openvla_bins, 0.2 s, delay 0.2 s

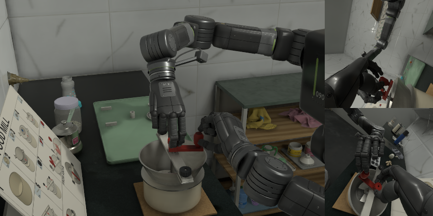R 27 72 857, 1 91 42, 18 41 -90, 17, tips 12 31 124, 24 61 124, 5 64 125, -10 43 56, -22 41 51. L 98 64 843, -62 14 77, -20 92 -33, 15, tips 14 -32 125, 24 -62 125, 6 -61 125, -10 -40 65, -21 -39 59. Base. Camera 589, -1 -91 -41

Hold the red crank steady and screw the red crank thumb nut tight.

128 128 128 128 128 128 55 129 126 128 128 130 128 128 131 128 128 128 128 128 128 128 128 128 128 128 128 128 29 128 128 128 128 128 128 128 128 128 128 128 128 128 128 128 128 128 128
